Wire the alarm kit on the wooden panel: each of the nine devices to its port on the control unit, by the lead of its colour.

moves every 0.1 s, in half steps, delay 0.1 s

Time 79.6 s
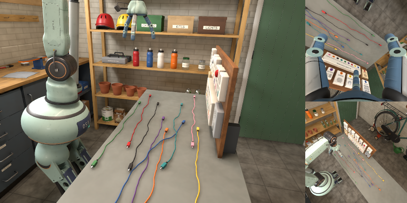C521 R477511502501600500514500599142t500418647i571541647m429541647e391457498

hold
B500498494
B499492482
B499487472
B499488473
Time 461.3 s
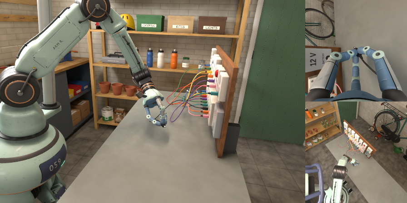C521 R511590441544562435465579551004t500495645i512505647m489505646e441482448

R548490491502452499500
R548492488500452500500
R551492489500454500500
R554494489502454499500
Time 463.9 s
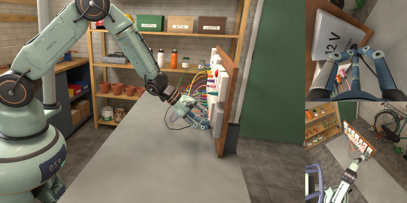C521 R551588434579559483443581512004t500495645i512505647m489505646e448484430

hold
hold
hold
R508504497t500504498i481495490m520494488
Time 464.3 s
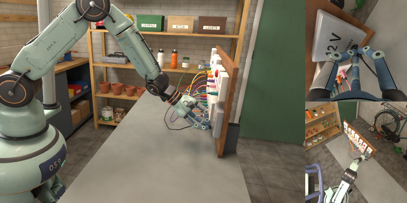C521 R552588434579559483443581512004t500495645i512505647m489505646e449485430

R512506496
R515506497i480494489
R515506497i481495490
hold
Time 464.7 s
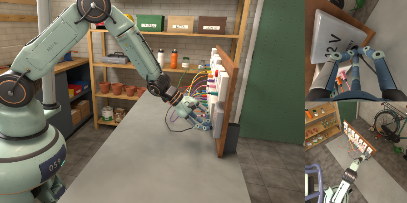C521 R553588434579559483443581512003t500496644i512506647m490505646e450486430

hold
R510504498t500504498i478493487m521493487
R512504496t500506497i477492486m523493486
R514504495
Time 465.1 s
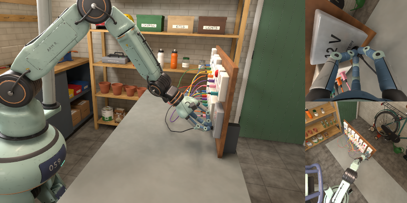C521 R554588434579559483443581512003t500496644i512506646m490505646e450486430

R517504496
hold
Rt500509494i480489488m519490488
hold
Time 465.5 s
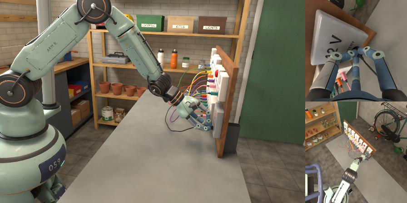C521 R554588434579559483442581512002t500497644i511506646m490505646e450486430

R514506495499500498500
hold
Rt500506497m520491488
Rt500505497i484493491m516493491
R508506497t500502499i494497497m506498497
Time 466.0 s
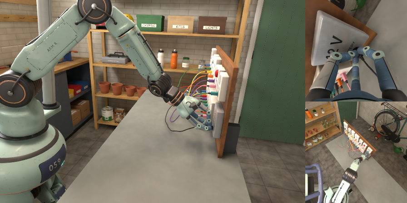C521 R554588433580558483443581512001t500498642i512505646m489504646e450486430

R506506498t500499500i501501500m499501500
R503506498t500497500i503502500m497502500
R499506498t500495500i504503500m496503500
R494502502t500476503i514509500m486510500
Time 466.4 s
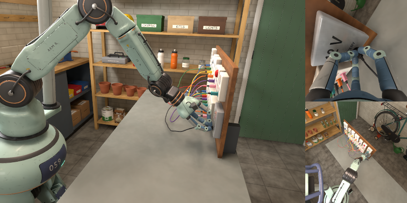C521 R554588433580558483443581512007t500496642i514507646m486505646e450486430

R488496504t500462503i523514500m473518499
R481490504t500458502i522514500m476516500
R473484504t500466501m484510500
R466480504t500473501m494504501
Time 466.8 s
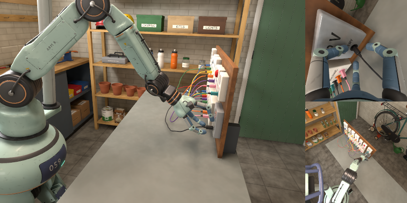C521 R550587434580558483443581512068t500459644i536521647m462521646e447483430

R458476503t500481501i503502500m499501501
R443472499501502502500t500496501
R431470492t500508502
R424474475500504503500t500512501
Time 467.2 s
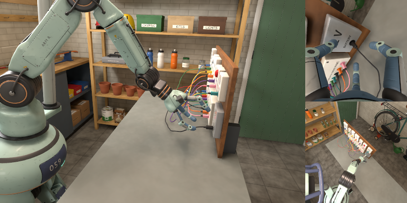C521 R538581434579558483443581513080t500446646i539522646m461522647e438475429

R422478462501508504500
R430482456501508504500
R440488456501506504500
R452492460501506504500
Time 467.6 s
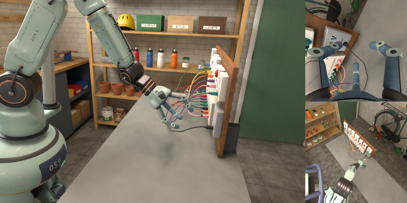C521 R522577425577560479442580516074t500454646i539522646m461522647e427468425

R461494466
R470496475501504502500
R477498482
R489500491
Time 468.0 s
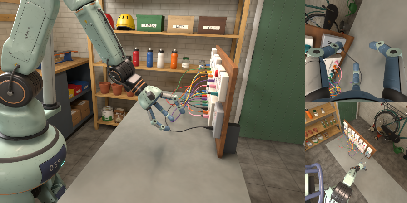C521 R515576419576562478441579518074t500454646i539522646m461522647e421465422

R498500497
hold
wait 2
E508498
E530491
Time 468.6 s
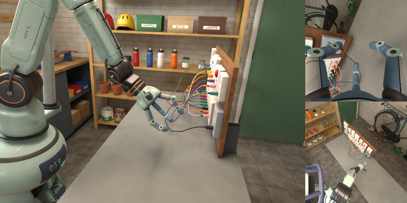C521 R515576418576562478441579518074t500454646i539522646m461522647e421465422

E563482
E596473
E620467
E630464
